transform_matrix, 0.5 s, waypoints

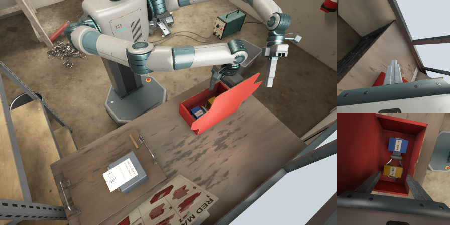R 697 120 105, 1 0 -100, -100 9 -1, 93. L 824 290 171, 53 -47 -70, 53 -47 71, 0. Base. Camera 940 -400 811, -39 33 -86, 64 77 0
right matrix: -0.093 -0.996 0.007 0.697 -0.996 0.093 0.001 0.120 -0.002 -0.007 -1.000 0.105; gripper: 0.093
left matrix: 0.662 0.527 0.532 0.824 0.749 -0.467 -0.469 0.290 0.001 0.710 -0.705 0.171; gripper: 0.000
base: 0.000 0.000 0.000

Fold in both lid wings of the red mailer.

right matrix: 0.409 -0.887 0.214 0.702 -0.899 -0.432 -0.074 0.052 0.158 -0.163 -0.974 0.161; gripper: 0.083
left matrix: 0.662 0.528 0.532 0.824 0.749 -0.467 -0.469 0.290 0.001 0.710 -0.705 0.171
